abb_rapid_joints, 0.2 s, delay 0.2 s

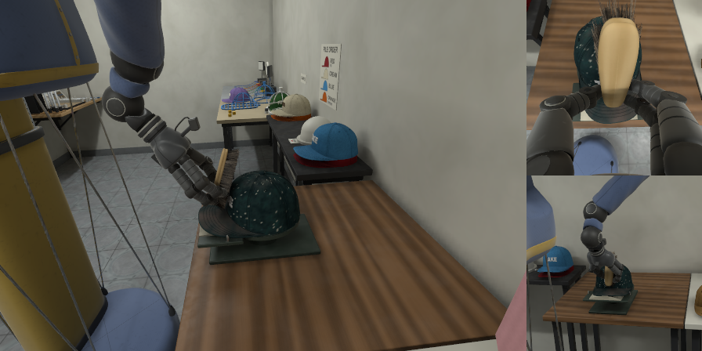R joints 95 24 -145 135 -41 -69 -91, 565 -142 166, 62 8 -78, 10 -99 -3, 31, tips 0 -27 176, 15 27 177, -15 27 178. Torso joints 896. Base. Camera 723 -715 469, -7 90 -42, 100 7 -3
MoveAbsJ [95.4,23.7,-145.2,135.0,-41.3,-69.1,-91.5], vmax, fine, tool0;
g_MoveTo 31.4;
Set_thumb [0.0,-27.3,175.7];
Set_index [15.2,26.6,177.5];
Set_middle [-15.2,26.6,177.5];
Set_torso [896.0];
Set_base [0.0,0.0,0.0];

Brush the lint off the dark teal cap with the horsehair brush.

MoveAbsJ [93.4,36.7,-145.6,134.9,-10.9,-65.7,-133.6], vmax, fine, tool0;
g_MoveTo 16.7;
Set_thumb [0.0,2.3,163.1];
Set_index [15.2,3.3,169.7];
Set_middle [-15.2,5.2,170.1];
Set_base [0.1,-0.1,0.0];
